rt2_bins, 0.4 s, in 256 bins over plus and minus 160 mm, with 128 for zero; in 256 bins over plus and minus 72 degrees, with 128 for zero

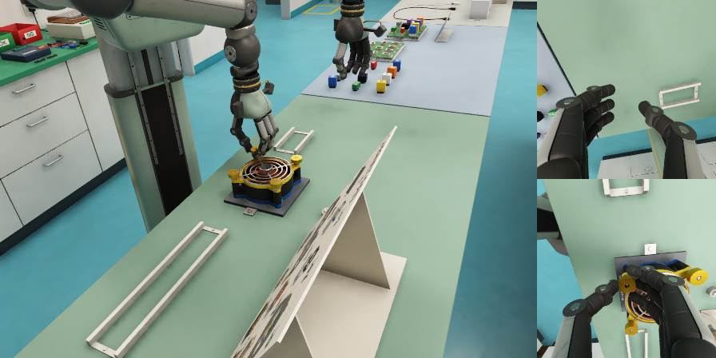R 404 35 82, 3 1 -100, 92 40 3, 20, tips 0 -19 145, 23 9 145, 0 19 147, -23 11 145. L 370 395 162, -1 -2 -100, 10 -99 2, 34, tips 0 27 145, 23 -25 147, 0 -25 147, -23 -25 146. Base. Camera 1149 -475 573, -68 49 -54, 62 78 -8

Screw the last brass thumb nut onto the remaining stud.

0 128 128 128 128 129 170 206 128 125 129 128 131 128 128 131 128 128 131 128 128 128 128 128 128 128 187 128 128 128 128 128 128 128 128 128 128 128 128 128 128 128
